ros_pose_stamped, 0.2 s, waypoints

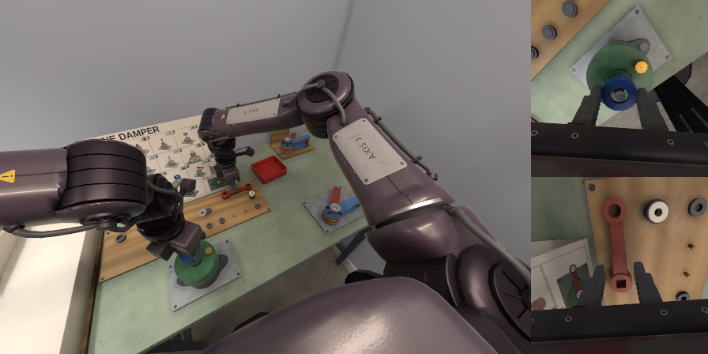R 589 -113 47, 0 0 -100, -100 -1 0, 35. L 350 58 148, 0 0 -100, -70 -72 0, 43. Base. Camera 129 -35 571, 62 -30 -73, -44 -90 0
right_pose: {position: {x: 0.5887, y: -0.1131, z: 0.0473}, orientation: {x: 0.712, y: -0.702, z: 0.000, w: 0.002}}
right_gripper: {position: 0.0349}
left_pose: {position: {x: 0.3503, y: 0.0583, z: 0.1481}, orientation: {x: 0.926, y: -0.377, z: -0.001, w: 0.001}}
left_gripper: {position: 0.0428}
base: {forward: 0.0000, left: 0.0000, turn_left: 0.000}

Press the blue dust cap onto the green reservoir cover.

right_pose: {position: {x: 0.5889, y: -0.1132, z: 0.0471}, orientation: {x: 0.712, y: -0.702, z: 0.000, w: 0.002}}
left_pose: {position: {x: 0.3503, y: 0.0583, z: 0.1341}, orientation: {x: 0.925, y: -0.380, z: 0.000, w: 0.001}}
left_gripper: {position: 0.0333}
base: {forward: -0.0006, left: 0.0004, turn_left: 0.001}
